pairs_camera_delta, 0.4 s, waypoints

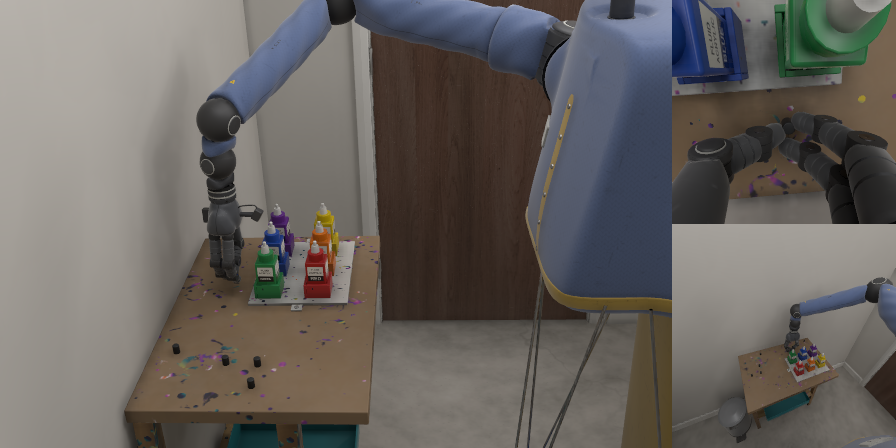R -235 106 1778, 6 91 42, -21 42 -88, 0, tips 0 -10 176, 15 17 178, -15 5 176. Base. Camera 946, -6 -89 -46

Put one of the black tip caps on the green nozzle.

position x=+30 y=-65 z=-49 rotation rx=-1.5 ry=-0.9 rz=-1.2 thumb thumb_x=+0 thumb_y=+6 thumb_z=-3 index index_x=+0 index_y=-10 index_z=-4 middle middle_x=+0 middle_y=-1 middle_z=+0
